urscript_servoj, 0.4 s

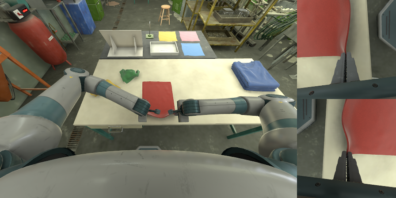R joints 53 48 -95 137 33 -87 2, 414 -204 887, 29 0 -96, 96 0 29, 3. L joints 69 18 -111 127 42 -90 26, 416 34 886, 29 1 -96, -96 0 -29, 3. Torso joints 847. Base. Head 0 58. Camera 124 -1 1558, 53 0 -85, 0 -100 0
servoj([0.9303, 0.8432, -1.6541, 2.3919, 0.5678, -1.5238, 0.0303]) # right
rq_move(249) # right
servoj([1.1964, 0.3156, -1.9351, 2.2196, 0.7261, -1.5701, 0.4602]) # left
rq_move(249) # left
set_torso([0.847])
set_base([0.000, 0.000, 0.0000])
set_head([-0.0016, 1.0113])

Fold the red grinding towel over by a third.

servoj([1.0776, 0.8166, -1.5618, 2.2311, 0.9649, -1.4862, -0.1355]) # right
rq_move(245) # right
servoj([1.3037, 0.3636, -1.8284, 2.0768, 1.0510, -1.4294, 0.2332]) # left
rq_move(247) # left
